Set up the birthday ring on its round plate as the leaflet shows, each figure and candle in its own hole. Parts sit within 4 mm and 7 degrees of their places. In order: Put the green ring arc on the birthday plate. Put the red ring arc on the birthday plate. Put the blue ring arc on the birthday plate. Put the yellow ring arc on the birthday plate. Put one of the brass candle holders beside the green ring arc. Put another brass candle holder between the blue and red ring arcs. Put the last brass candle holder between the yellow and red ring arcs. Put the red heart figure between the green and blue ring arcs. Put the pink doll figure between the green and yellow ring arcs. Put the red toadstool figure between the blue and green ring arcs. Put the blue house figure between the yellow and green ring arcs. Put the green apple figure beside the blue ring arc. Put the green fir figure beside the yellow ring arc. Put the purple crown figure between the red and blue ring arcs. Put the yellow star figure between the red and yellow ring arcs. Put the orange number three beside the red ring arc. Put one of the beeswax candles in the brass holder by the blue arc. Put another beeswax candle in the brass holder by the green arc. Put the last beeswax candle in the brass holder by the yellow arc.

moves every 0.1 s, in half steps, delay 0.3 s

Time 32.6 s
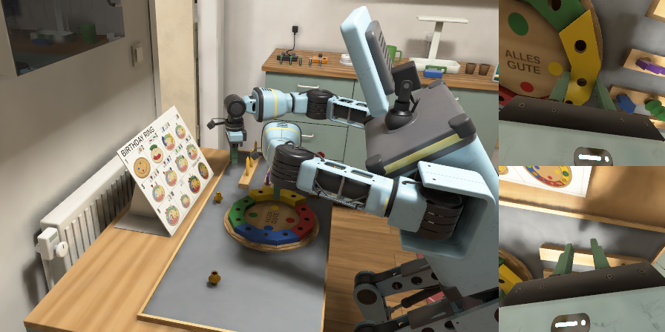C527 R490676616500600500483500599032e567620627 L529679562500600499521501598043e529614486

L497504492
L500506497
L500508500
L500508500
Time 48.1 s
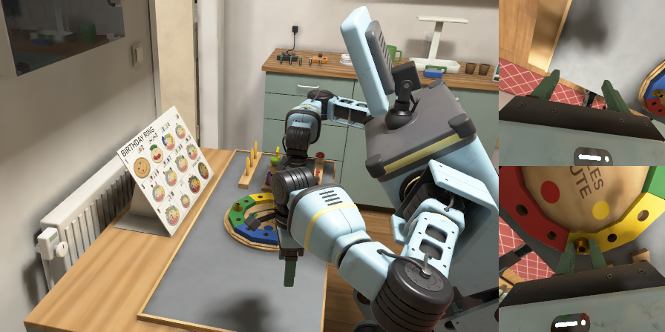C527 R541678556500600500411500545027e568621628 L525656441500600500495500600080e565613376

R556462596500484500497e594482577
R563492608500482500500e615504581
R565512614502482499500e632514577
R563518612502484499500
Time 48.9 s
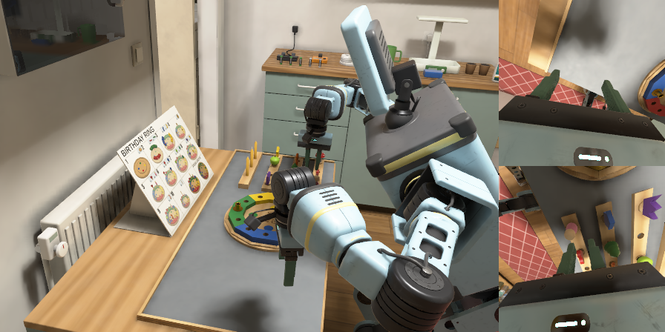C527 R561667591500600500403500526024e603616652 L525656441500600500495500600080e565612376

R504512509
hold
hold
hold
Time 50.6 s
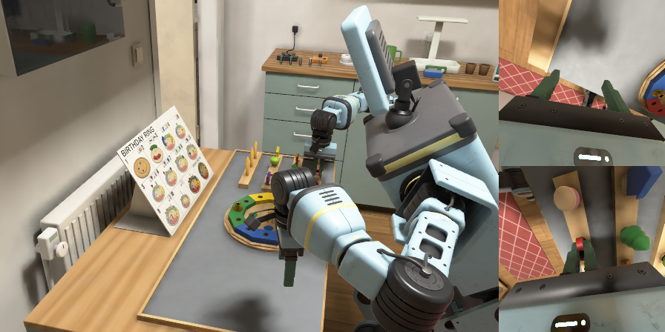C527 R568681601500600500402500522009e622622656 L525656441500600500495500600080e565612376

R490436490
R465444463e432478488
R437464435e384480474
R418486416e362486458
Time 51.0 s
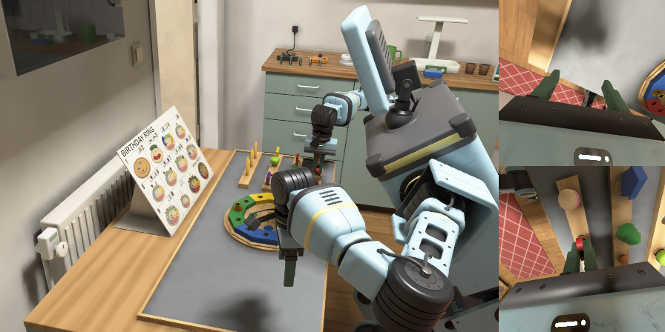C527 R567675601500600500402500522009e622620656 L525656441500600500495500600080e565612376

R412498408e365490446
R410504405e371492434
R410506405
R410508405
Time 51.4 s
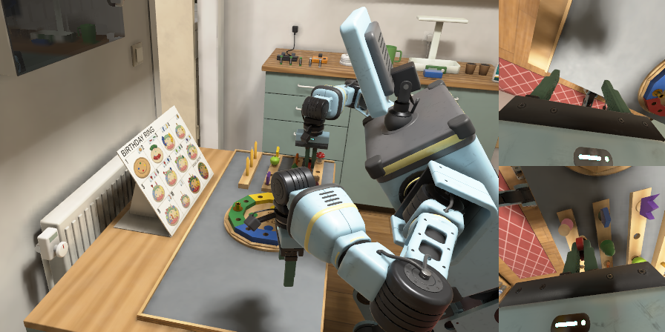C527 R558667591501600500402500522009e601616651 L525656441500600500495500600080e564613376

R410506405498498501500
R410506405
R408506406e423498400
R407506405e431498394
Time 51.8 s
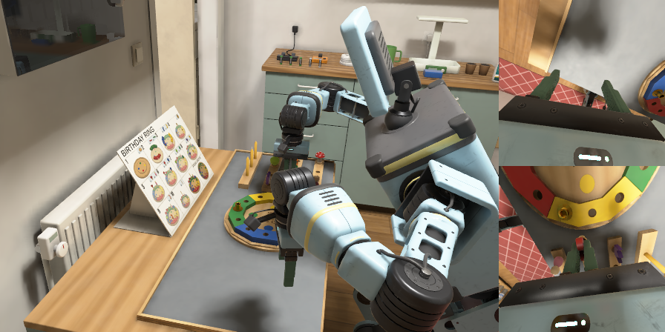C527 R536668568501600500402501522009e574616634 L525656441500600500495500600080e564613376

R407506405e441496387
R412506408
R417504415
R434506434
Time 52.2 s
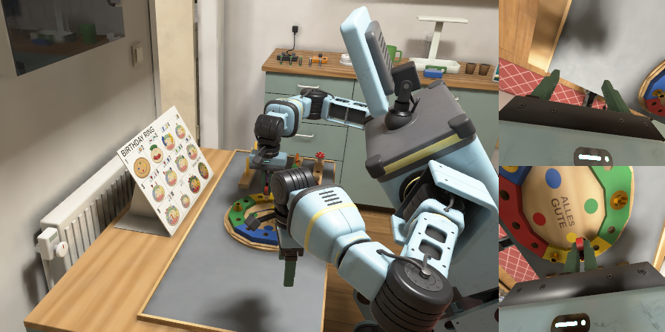C527 R516669548501600500402501521009e557616612 L525656441500600500495500600080e564613376

R453504457
R476502481
hold
hold
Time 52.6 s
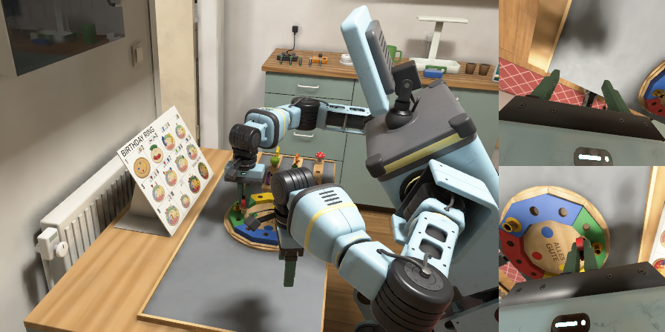C527 R499670530501600500402501521009e548616588 L525656441500600500495500600080e565613376

hold
R500508503
R501516502503502500500
R501520502
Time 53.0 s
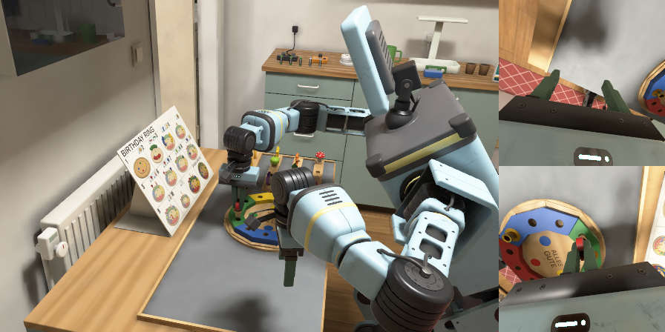C527 R496670527500600500402500521009e548617584 L525656441500600500495500600080e565613376

R500518500
R498518501
R498520501
R500518500
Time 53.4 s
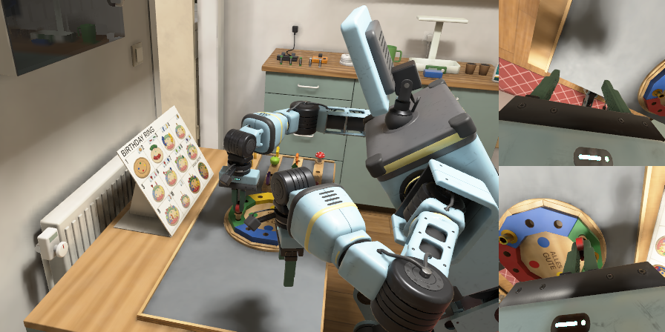C527 R496672527500600501402500522009e548618584 L525656441500600500495500600080e565613376

R500514500
R500508500
hold
hold
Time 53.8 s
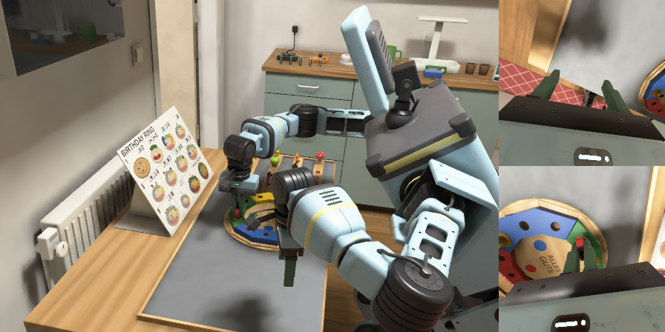C527 R496676527500600501402500522009e547620584 L525656441500600500495500600080e565613376

R500504500500500500510
R500504500500500500509
hold
hold
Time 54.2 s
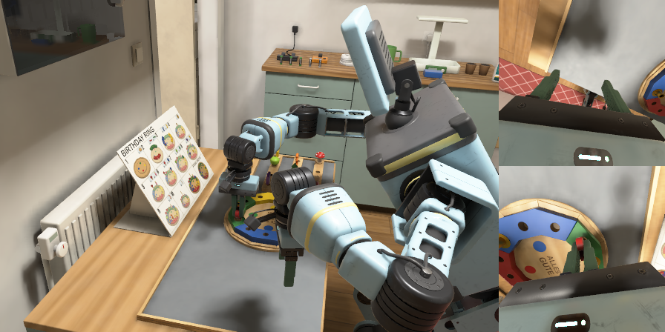C527 R496677527500600501402500522010e547621584 L525656441500600500495500600080e565613376

R500488500
R500468500
R501442502e500466503
R506418505e502450506
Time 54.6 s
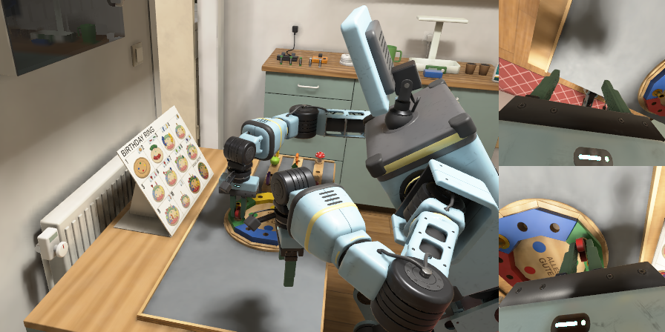C527 R496677527500600501402500522018e548621584 L525656441500600500495500600080e565613376

R525422521e507452530
R553448545
R578484569500500500504
R591502579
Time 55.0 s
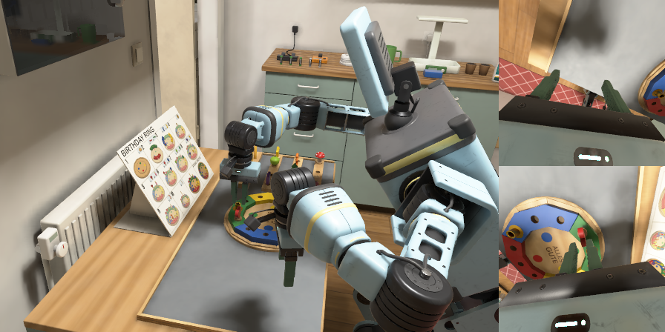C527 R497663528499600501402499522018e548614585 L525656441500600500495500600080e564613376

R601514582499498498506
R602518584e557512610
R602518584500500497507e563508602 Le499496498
R602518584e573512598
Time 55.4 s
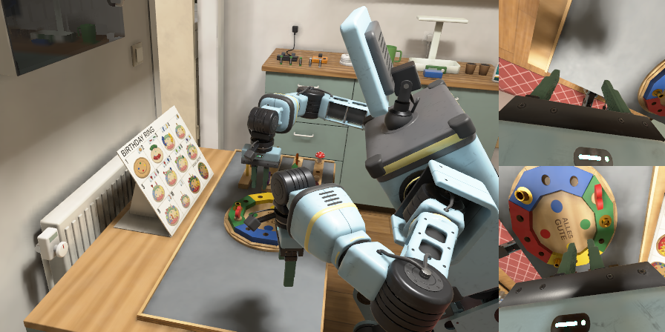C527 R514660543499600501402498522027e554611605 L525656441500600500495500600080e565613376

R600518585e582512594
R600520585e590514588
R598516582e598510579
R597516580e609508573
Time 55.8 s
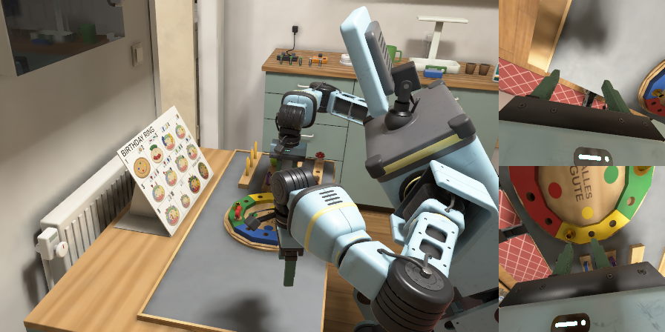C527 R533663558499600501402499521034e567613627 L525656441500600501495499600080e565612376

R583514568499500498503e602508557
R560512548
R535506527
hold
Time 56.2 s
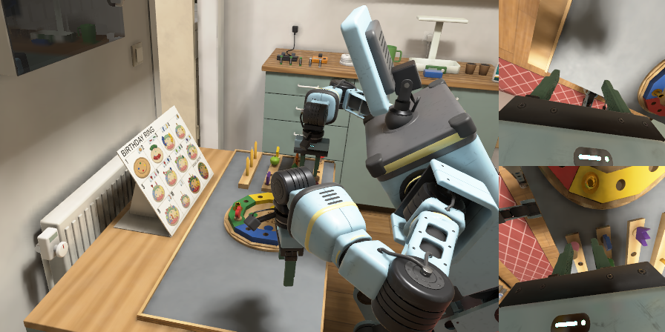C527 R557667578499600500402499521034e589615645 L525656441500600500495500600080e565612376

R502502503
hold
hold
hold
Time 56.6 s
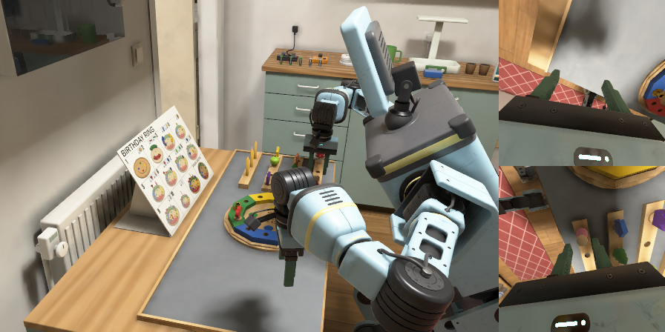C527 R563668583500600500402500521037e601617651 L525656441500600500495500600080e565612376

hold
R500512500
R499524498
R499530498
R500530500
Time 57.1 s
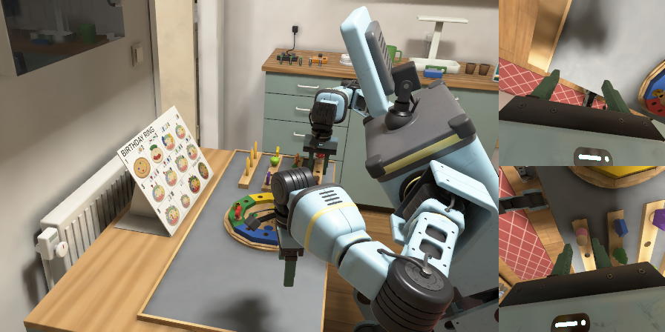C527 R563668583500600500402500521037e601617651 L525656441500600500495500600080e565612376

R500526500
R500516500500500500463
R500508500
hold
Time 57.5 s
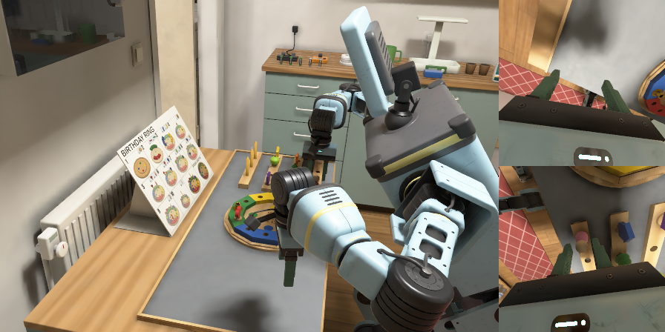C527 R563675583500600500402500521037e600620651 L525656441500600500495500600080e565612376

hold
R500498500
R500484500
R497468500
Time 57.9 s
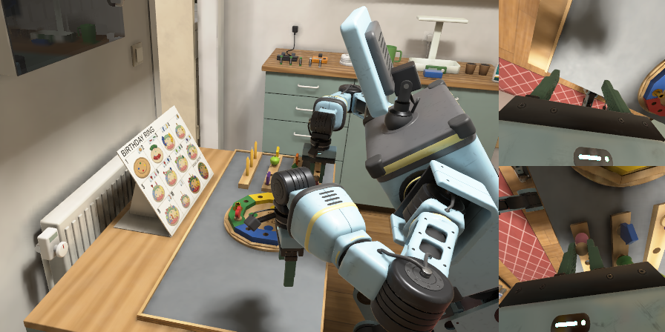C527 R563676583500600500402500521021e600621651 L525656441500600500495500600080e565612376

R488446494
R472430486
R435440469e432464466
R399464451
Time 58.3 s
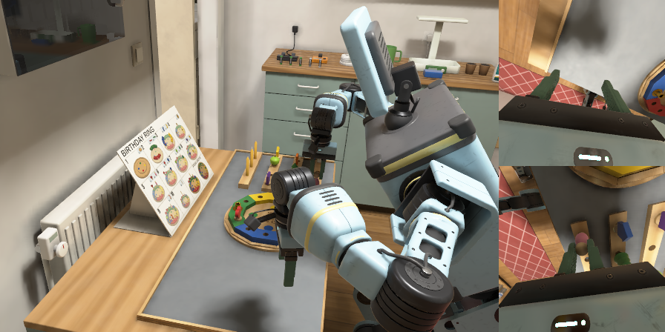C527 R563671583500600500402500521021e600620651 L525656441500600500495500600080e565612376

R379488441
R374506441
R374512441
R376514440e418502416
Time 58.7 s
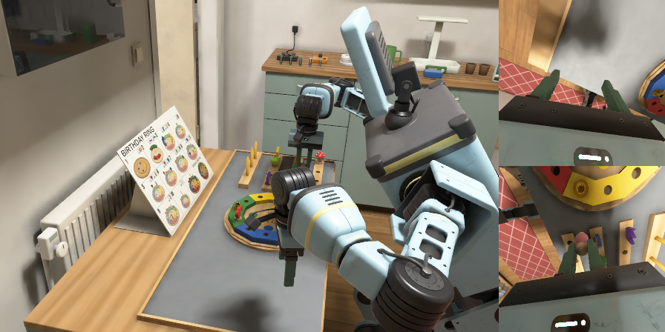C527 R546660575501600500402501521021e587613644 L525656441500600500495500600080e565613376

R376514440e426498410
R385512446e435502409
R409510458500498503500e452506426
R440510472e473502450
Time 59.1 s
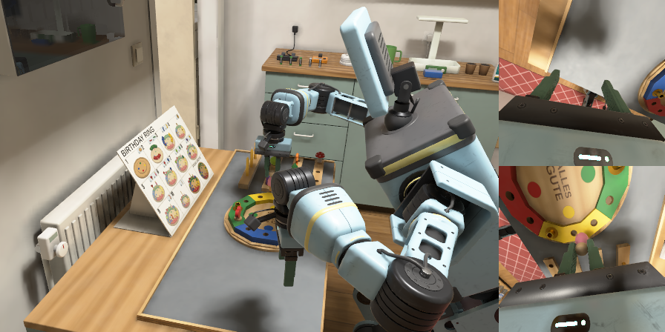C527 R519663562501600500402501521021e567614626 L525656441500600500495500600080e565613376

R468504487e485502474
Re498498494
hold
hold
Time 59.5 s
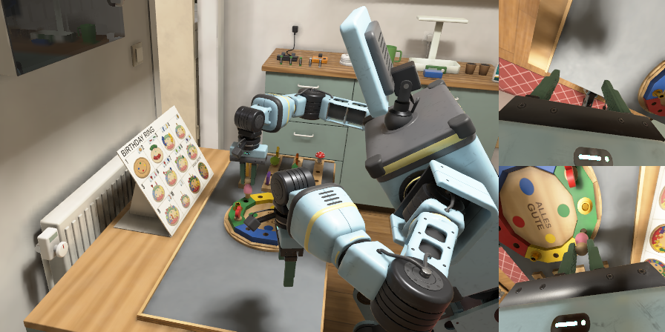C527 R502664554500600500402500521021e556614610 L525656441500600500495500600080e565612376

hold
hold
R501510502500502500500
R503518500
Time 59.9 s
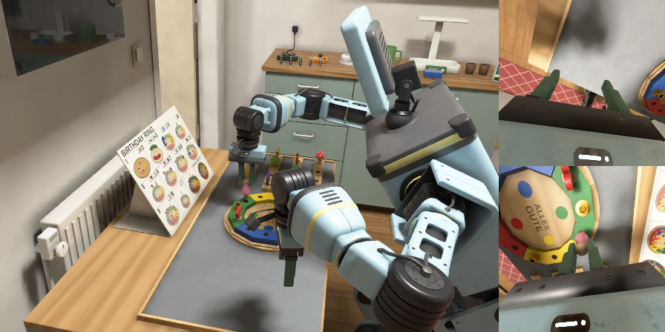C527 R502665554500600500402500521021e555614609 L525656441500600500495500600080e565612376

R503522500
R500520500
R500520500
R500520500
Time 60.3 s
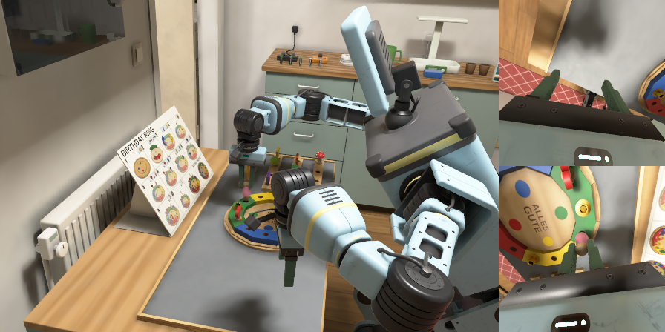C527 R502667554500600500402500521021e556615610 L525656441500600500495500600080e565612376

R500516500
R500514500
hold
hold
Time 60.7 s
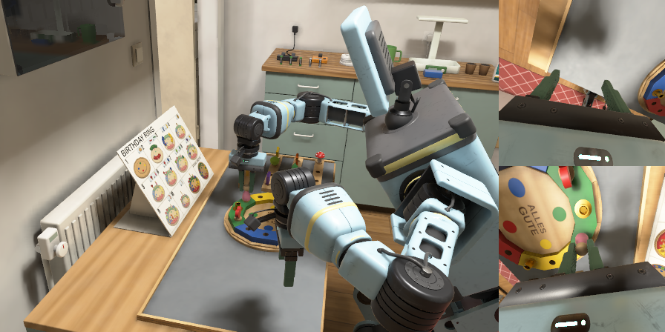C527 R502671554500600500402500521021e556617610 L525656441500600500495500600080e565612376

hold
R500508500500500497511
hold
R499504498500500500500
hold
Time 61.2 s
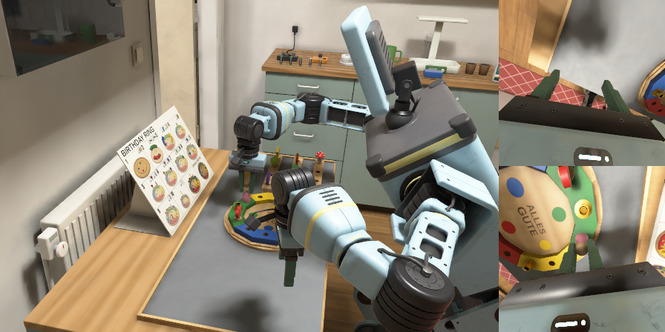C527 R502672554500600500402500521021e556618610 L525656441500600500495500600080e565612376

R500486500
R498464501
R506434508
R520406520
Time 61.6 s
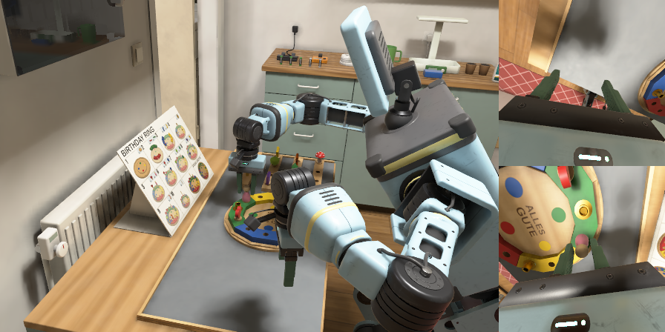C527 R502673554501600500402501521032e555618610 L525656441500600500495500600080e565612376

R540408547e529454546
R564438577e555468581
R583474598500500500504e575490601
R590500605e585508601
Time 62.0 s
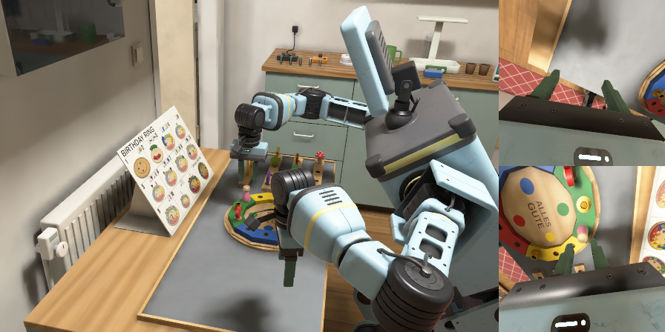C527 R504659556500600500402500521032e557612612 L525656441500600500495500600080e565612376

R593518605500500497506e598516599
R590524605
R590526605502500499505
R592530604
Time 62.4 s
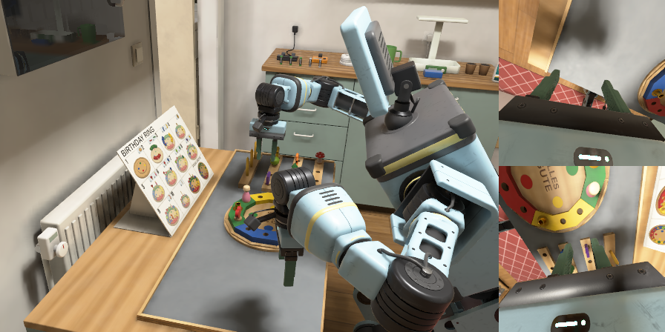C527 R518651572499600500402499522036e572609631 L525656441500600500495500600080e565613376

R592528604499500498505
R590526605
R589526603
R588524602502500499500
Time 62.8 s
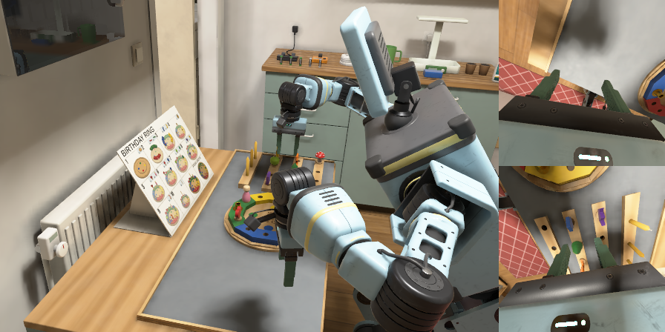C527 R540657597499600500402499522047e596614649 L525656441500600500495500600080e565613376

R588524602
R584524600
R571528582
R547534553
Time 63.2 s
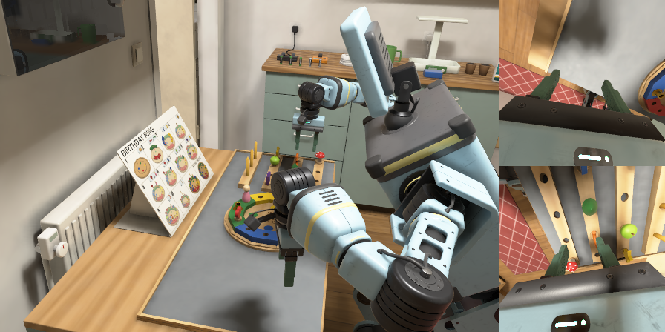C527 R559662620500600500402500522052e627618656 L525656441500600500495500600080e565613376

R522530526
R507516510
hold
hold
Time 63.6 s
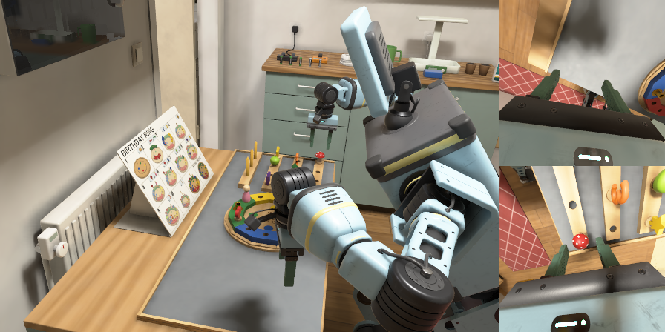C527 R575668637500600500402500522052e649619654 L525656441500600500495500600080e565613376

R499512498
R499528498
R500538500
R500538500
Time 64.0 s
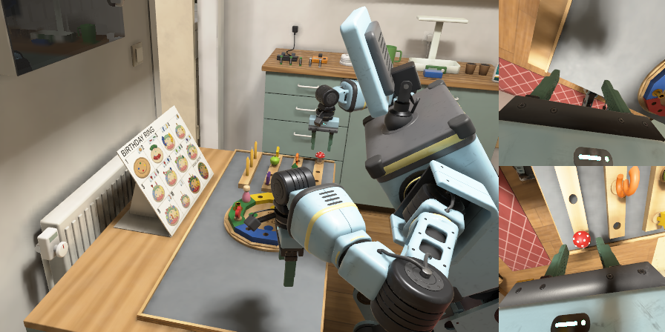C527 R576670638500600500402500522052e651619653 L525656441500600500495500600080e565613376

R500530500
R499518498500500500460
R500508500500500500460
R500502500500500500460
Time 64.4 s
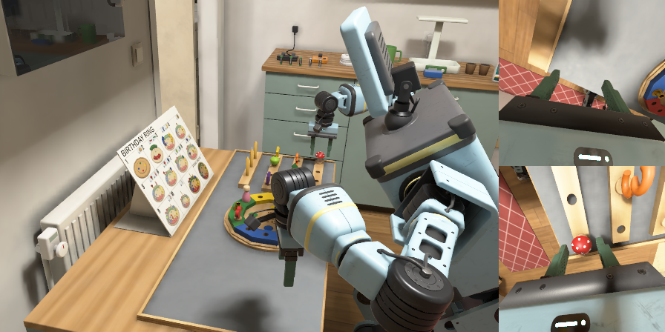C527 R575678638501600500402501521052e651619653 L525656441500600500495500600080e565613376

R500500500501500502462
R500498500
R500486500500500500500
R500470500e500506500 Le499500498
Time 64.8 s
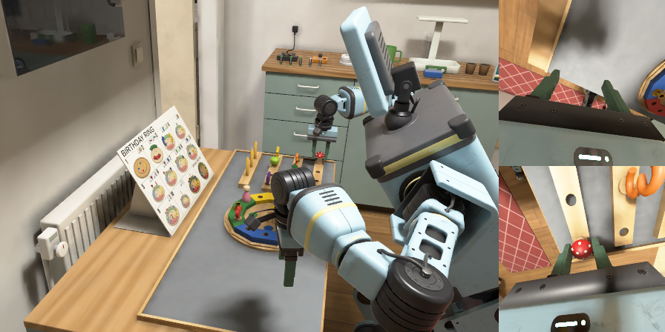C527 R575680638501600500402501521036e650619654 L525656441500600500495500600080e565613376

R496446495
R491426484
R475420453
R457428425
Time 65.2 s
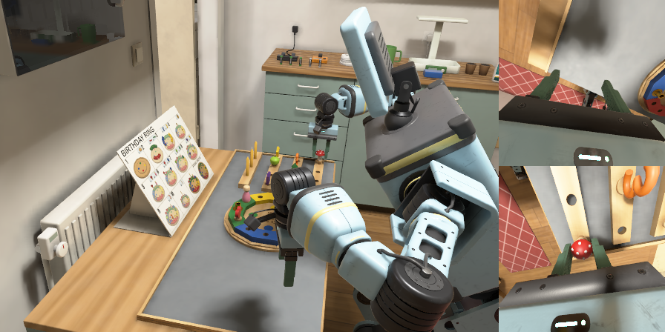C527 R575677638500600500402500521036e651620653 L525656441500600500495500600080e565613376

R444450404
R437474392e378482506
R435492386e372478495
R435500386
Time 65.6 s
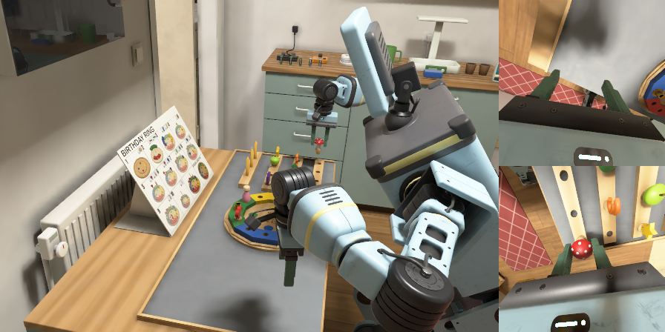C527 R572663631500600500402500522036e641619655 L525656441500600500495500600080e565613376

R435504386
R434504384
R434506384
R434504387e382486435
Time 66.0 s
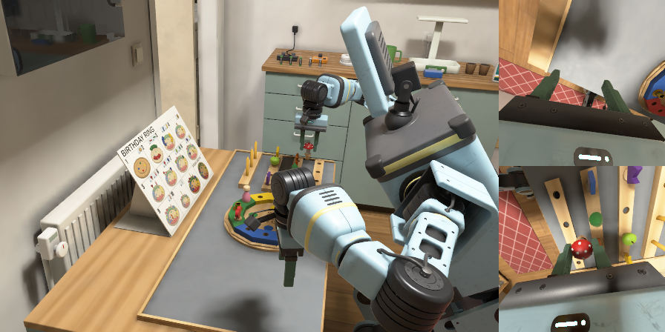C527 R558657608500600501402500521036e613615654 L525656441500600500495500600080e565613376

R434504387e390486425
R434504384e395494416
R435506386e405498409
R434504387498498501500e417496405
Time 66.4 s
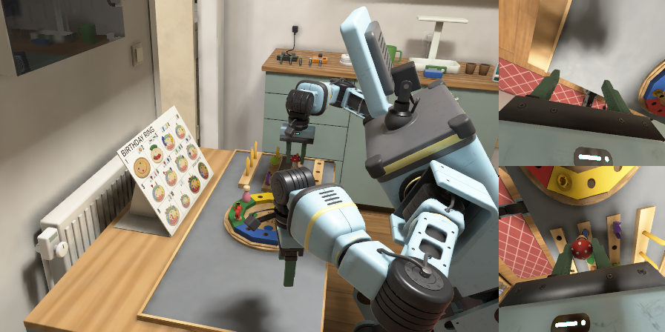C527 R542658580501600501402500522036e585613642 L525656441500600500495500600080e565612376

R433504386e425496396
R433504386e435498392
R433504386e443498383
R432506388e455500382
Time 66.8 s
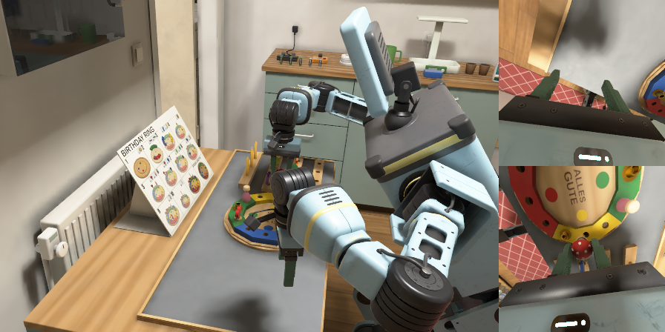C527 R529659558501600501402500521036e563612622 L525656441500600500495500600080e565613376

R434512394498500501500e466504383
R441526404e476514391
R460536435e488520427
R477538469e494518462
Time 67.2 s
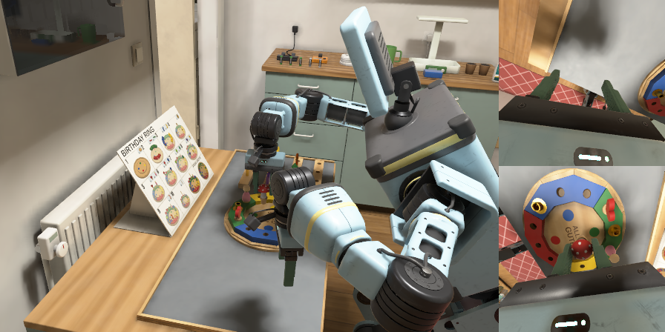C527 R515660533501600501402501521036e551611597 L525656441500600500495500600080e565612376

R491526494
hold
hold
hold
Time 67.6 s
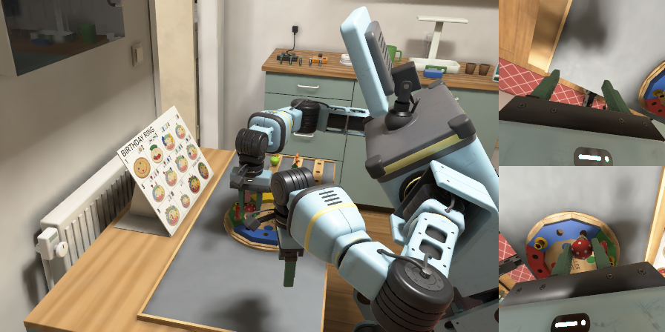C527 R505666515501600500402501521036e547615579 L525656441500600500495500600080e565612376

R497506502
R497512502500502500500
R498516501
R500518500
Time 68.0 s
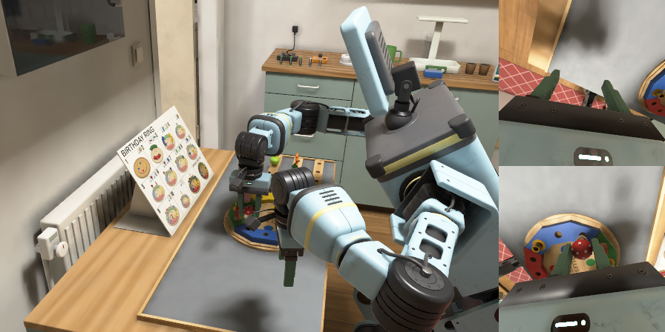C527 R504669515500600500402500521036e547615579 L525656441500600500495500600080e565612376

R500520500
R500520500
R500518500
R500514500
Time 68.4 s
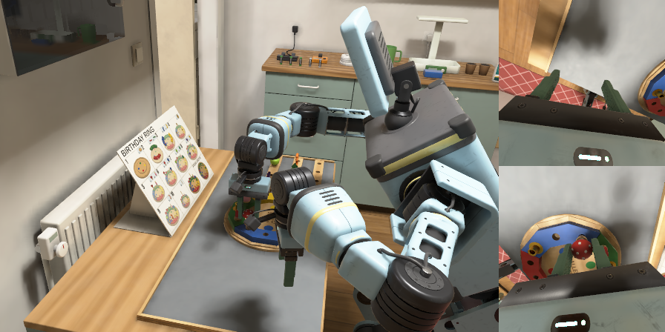C527 R504672515500600500402500522036e547617579 L525656441500600500495500600080e565612376

R500508500
hold
hold
R500502500502500499511
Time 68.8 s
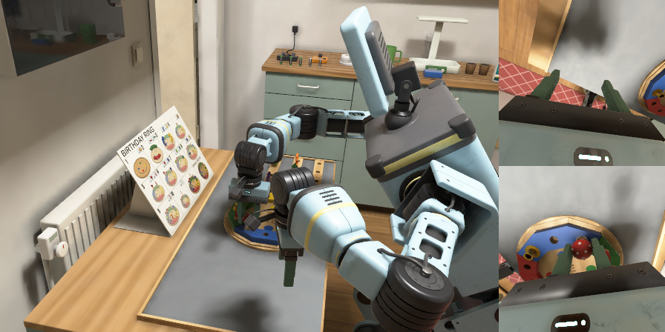C527 R504676515500600500402500522036e547619579 L525656441500600500495500600080e565612376

hold
hold
hold
hold
hold
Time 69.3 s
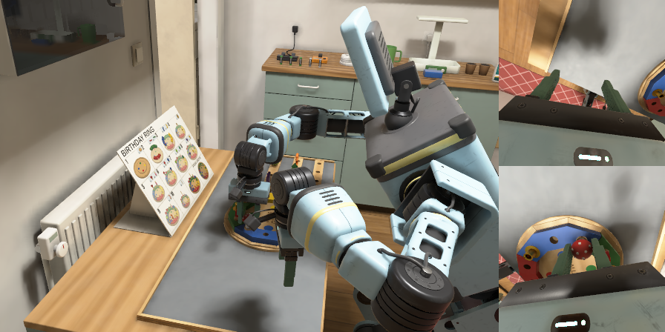C527 R504676515500600501402500522036e547619579 L525656441500600500495500600080e565612376

hold
hold
R498486501
R498462501
